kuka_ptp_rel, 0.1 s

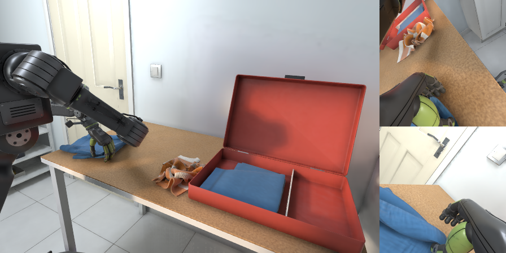R joints 46 22 -76 89 0 -44 63, 550 21 40, 34 17 -92, 84 39 38, 49, tips 15 14 124, 21 79 126, 4 79 126, -13 80 121, -27 82 109. L joints 48 21 -82 107 49 -63 2, 325 -51 19, -2 13 -99, -18 98 13, 52, tips 15 -13 124, 21 -80 125, 4 -81 125, -13 -81 122, -28 -83 109. Torso joints 468. Base. Camera -293 -843 501, 84 44 -33, 48 -88 4

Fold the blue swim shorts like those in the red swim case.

R: GRIP(48.5)
L: GRIP(55.3)
